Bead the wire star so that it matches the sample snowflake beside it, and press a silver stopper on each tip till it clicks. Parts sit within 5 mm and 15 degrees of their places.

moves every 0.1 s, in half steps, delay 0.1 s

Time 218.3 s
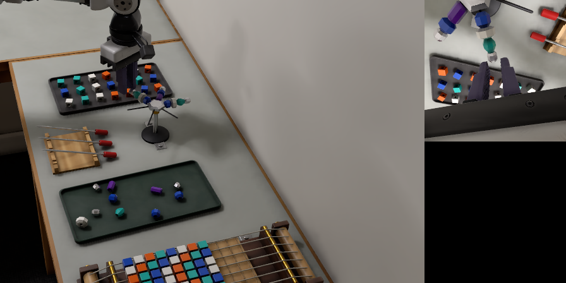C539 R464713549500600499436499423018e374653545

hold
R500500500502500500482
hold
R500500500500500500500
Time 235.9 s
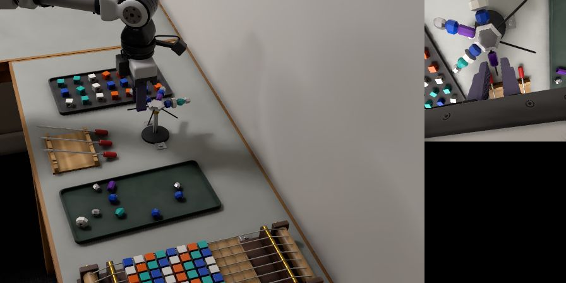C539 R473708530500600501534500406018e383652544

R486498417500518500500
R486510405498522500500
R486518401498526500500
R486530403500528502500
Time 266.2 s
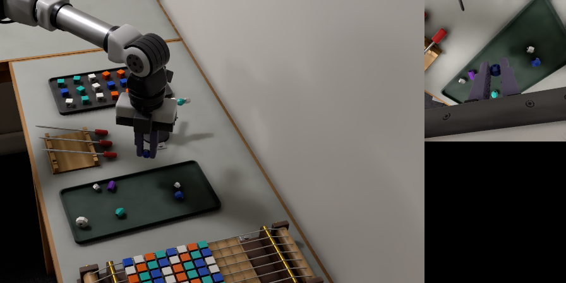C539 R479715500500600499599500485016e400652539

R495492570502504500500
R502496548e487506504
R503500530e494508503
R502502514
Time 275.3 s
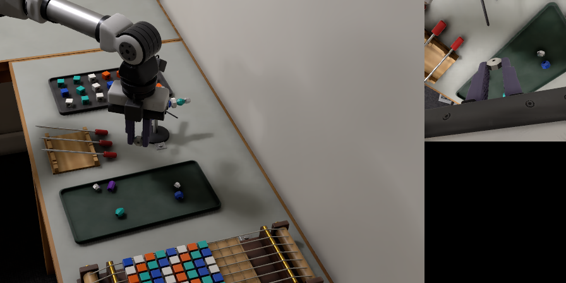C539 R476713505499600499598501483020e393651541

R507500529
R502500514
hold
hold
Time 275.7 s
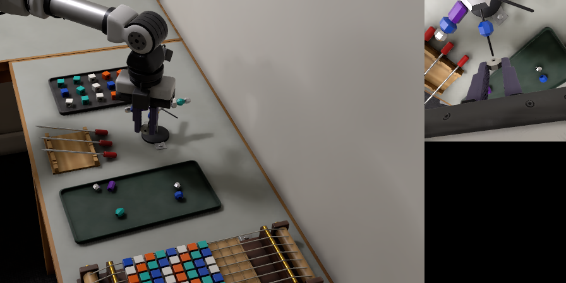C539 R478712513500600500598500483020e393651542

hold
hold
hold
R500500498
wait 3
R503498504
R503498508502500498500
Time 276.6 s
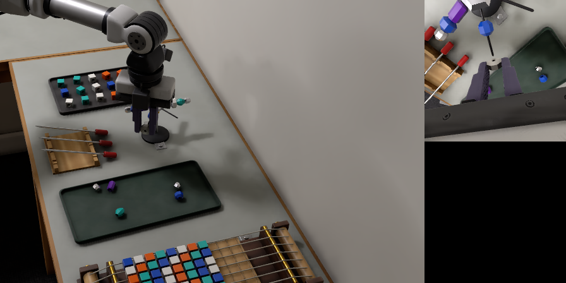C539 R478712513500600500598500483020e393651541

R502500512
R502500514
R503500518
R504500522
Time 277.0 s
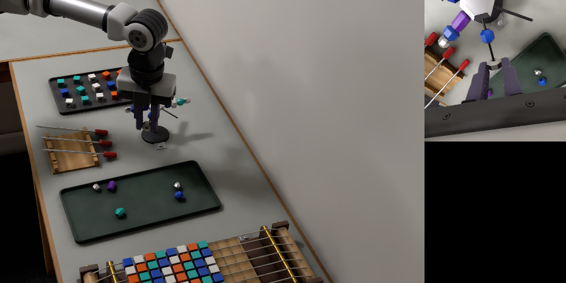C539 R479712515501600501598499483020e392650542

R505500528
R505500530
R503500528
R502500524500500500510
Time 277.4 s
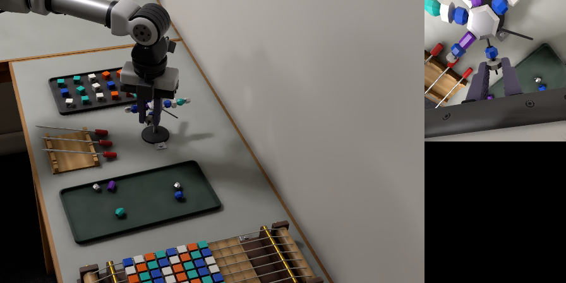C539 R480712521501600501598500483020e392651542

R502500514500500500506
R501500506
hold
hold
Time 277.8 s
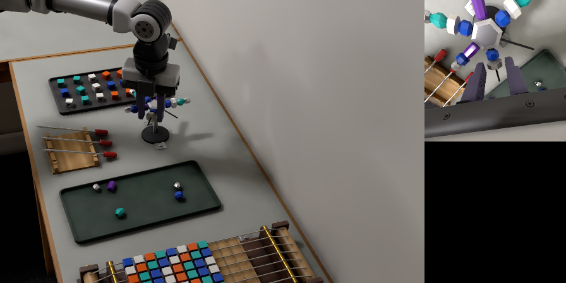C539 R480712524500600500598500483030e391651542

hold
hold
hold
hold
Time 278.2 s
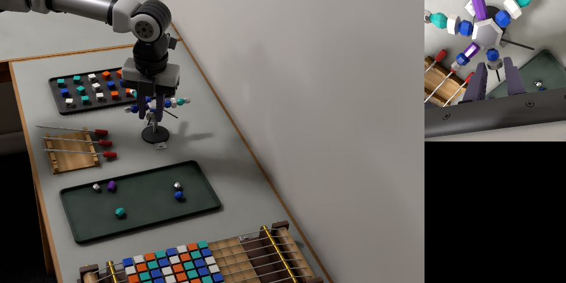C539 R480712524501600500598500483026e391651542

hold
R499484492
R497470480500500502500
R493468459500504502500
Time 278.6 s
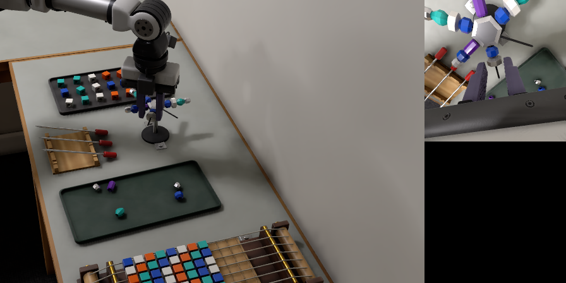C539 R480710523500600501598500483026e391650542

R490478437500508500496
R484496414500514500500
R481512400498518500500
R480528394498522500500e525520494
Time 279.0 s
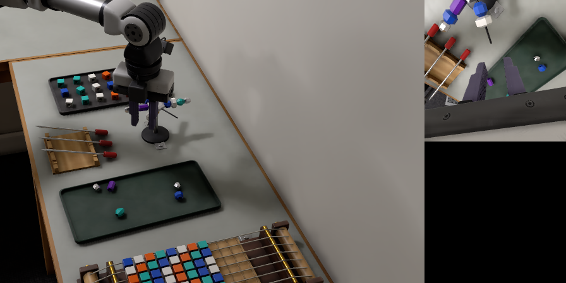C539 R477707507500600501597500475026e393647541

R479538396498524500500
R479544396498524500500
R479546400500522500500
R483546412500518500500
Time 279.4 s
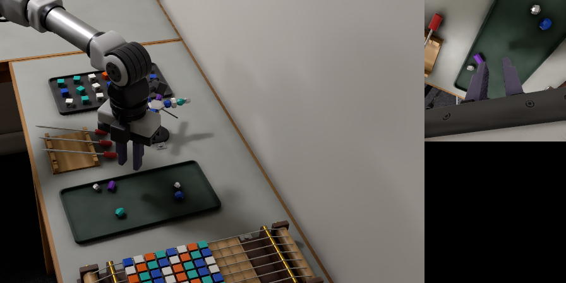C539 R471716482500600500590500457022e401652539

R486544427498516500500
R490536451498510500500
R495524472500506500500
R498512488
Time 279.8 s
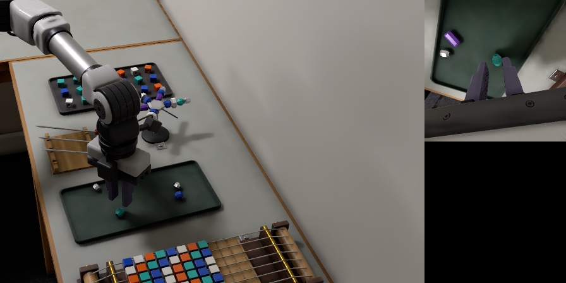C539 R469724471500600500586500450022e406656536

hold
hold
hold
hold
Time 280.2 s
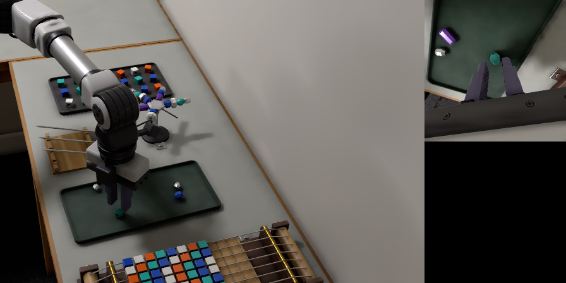C539 R469725470500600500586500449022e408656536

hold
R500500502
hold
hold
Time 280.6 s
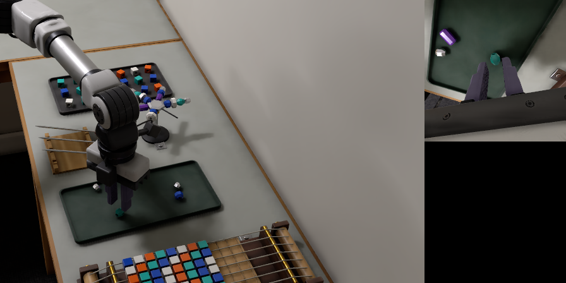C539 R469725470500600500586500449022e407656536

hold
hold
hold
hold
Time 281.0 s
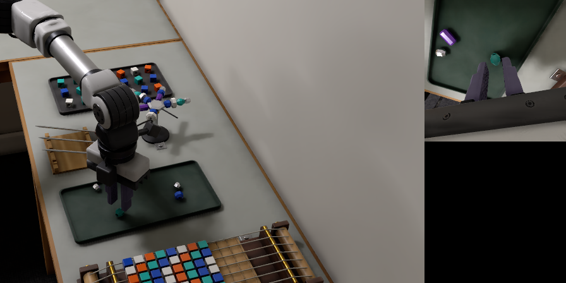C539 R469725470500600500586500449022e407656536

hold
hold
hold
hold
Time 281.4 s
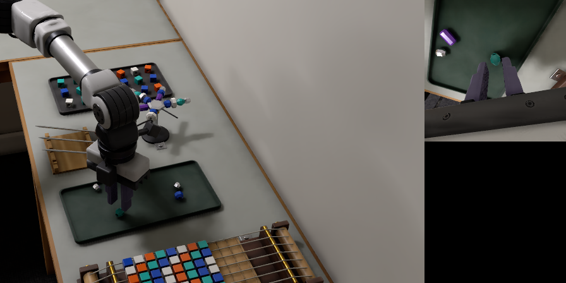C539 R469725470500600500586500449022e407656536

hold
hold
hold
hold
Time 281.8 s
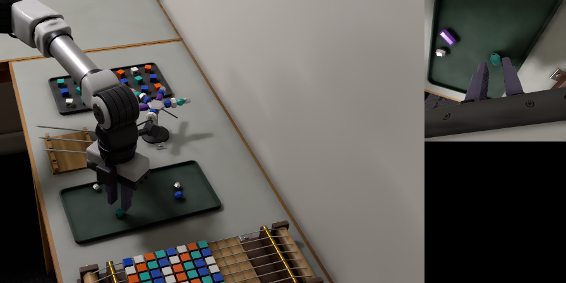C539 R469725470500600500586500449022e407656536

R500512500500498500500
R500524500
R500528498498498500500
R500524498
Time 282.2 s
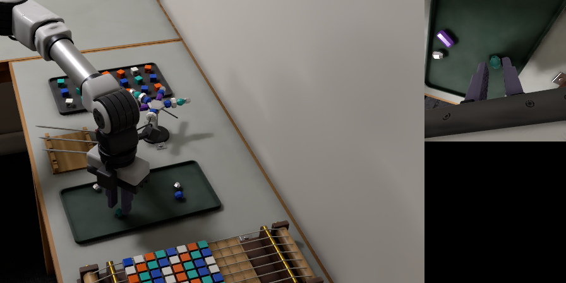C539 R469728470500600500587500450022e407658536

R500516500
R500510500
R500504500
hold
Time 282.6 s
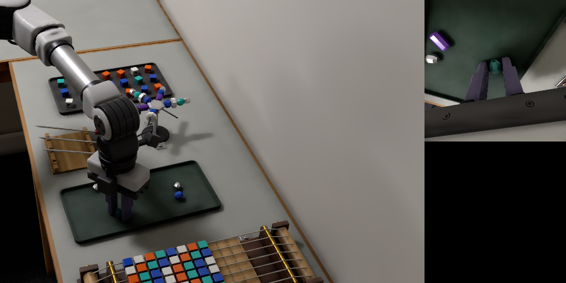C539 R469731470500600499587500450022e407660536

R500500500500500500478
hold
hold
hold
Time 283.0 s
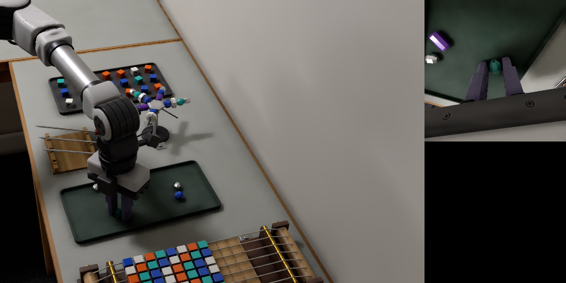C539 R469731470500600499587500450022e407660536

hold
hold
hold
hold
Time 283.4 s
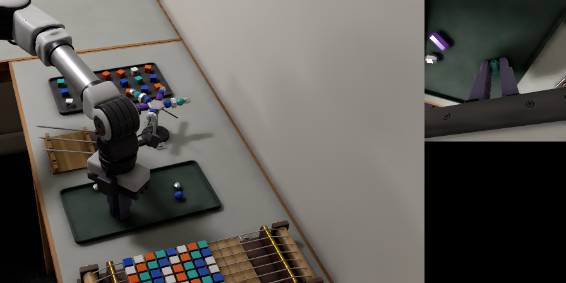C539 R469731470500600499587500450015e407660536

hold
hold
R500486500
R500470502
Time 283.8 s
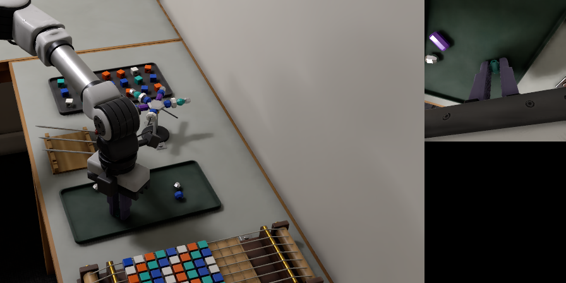C539 R469730470500600499587500450015e407659536

R502454510502498500500
R504444524500496500500
R510454551500488502500
R517468576500480502500e468490513
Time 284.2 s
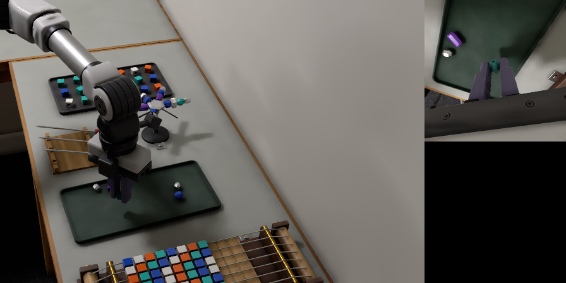C539 R470721474500600500588500452015e406655537

R521478590500472500500
R520480596502470500500
R520480596502472500500
R519482592502474500500
